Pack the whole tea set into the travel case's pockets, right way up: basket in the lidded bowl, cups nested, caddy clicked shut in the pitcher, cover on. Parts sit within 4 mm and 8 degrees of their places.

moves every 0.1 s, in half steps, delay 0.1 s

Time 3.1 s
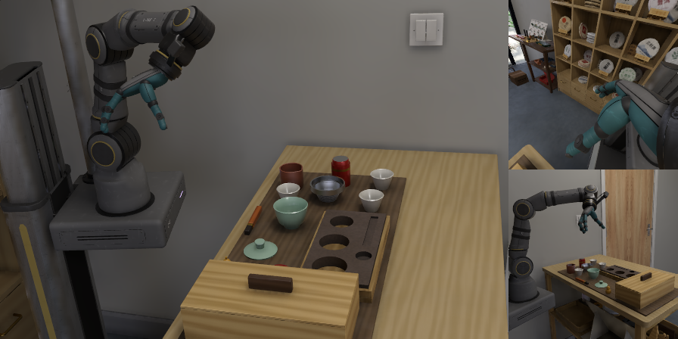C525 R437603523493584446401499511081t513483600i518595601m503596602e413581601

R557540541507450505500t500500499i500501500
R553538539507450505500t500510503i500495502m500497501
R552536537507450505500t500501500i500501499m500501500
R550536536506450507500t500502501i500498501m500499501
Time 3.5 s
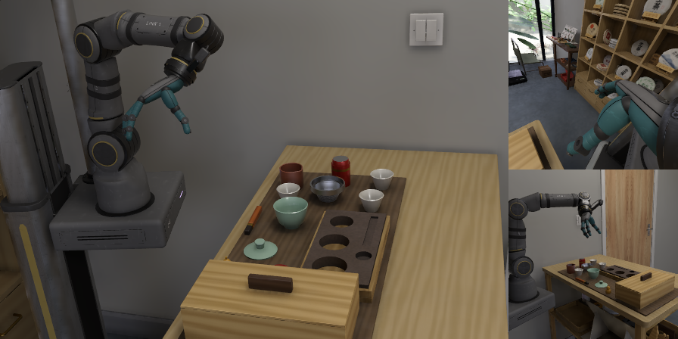C525 R446610530506585448402496482081t513487601i518591603m503593603e406580605

R550534536504450506500t500496499i500504498m500502499
R548534535505450504500
R548534535507450505500
R547534532507448505500
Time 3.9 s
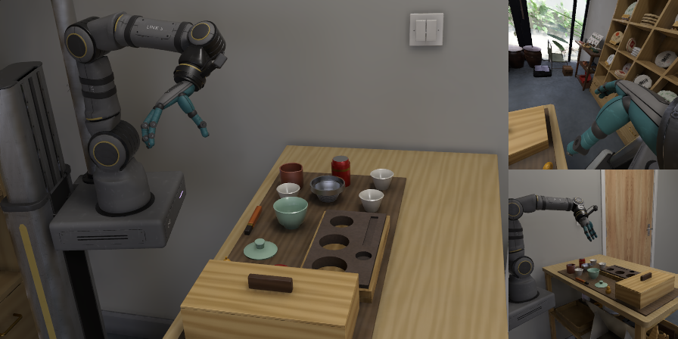C525 R454616536517587453411493456081t513484600i518594601m503595602e400580607

R547532532506448507500
R547532532506448507500
R547532532506450507500
R547532532507450505500
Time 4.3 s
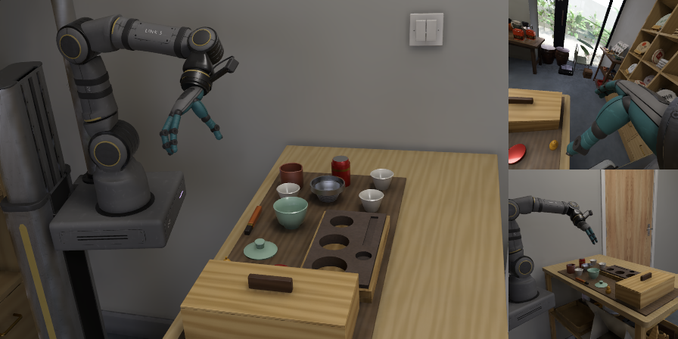C525 R462621541525589462427492432081t513484600i518594601m503595602e395580607

R550534531507450505500
R550534531505450504500
R549534533505450504500
R549534533504450506500
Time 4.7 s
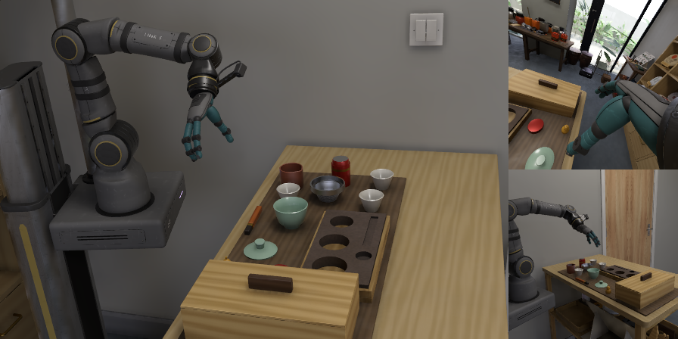C525 R470627547532591473449492414081t513484600i518594601m503595602e392580608

R549534533506450507500
R552534532506448507500
R554536533507448505500
R555536535507448505500
